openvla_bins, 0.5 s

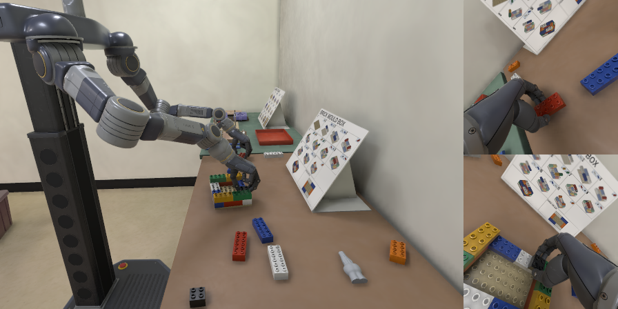R 45 118 951, 5 94 35, 98 -11 14, 25, tips 15 26 124, 24 66 125, 5 66 125, -10 43 56, -22 42 51. L 49 6 1361, 3 95 32, -97 -6 26, 26, tips 15 -25 124, 24 -67 125, 6 -66 125, -10 -41 57, -21 -40 52. Base. Camera 465, -3 -95 -32

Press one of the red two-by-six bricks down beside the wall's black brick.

128 122 126 128 128 128 91 125 96 139 130 146 133 128 145 133 128 128 128 128 128 128 127 111 119 128 128 128 30 128 132 129 129 125 129 128 126 128 128 126 127 128 127 127 128 128 128
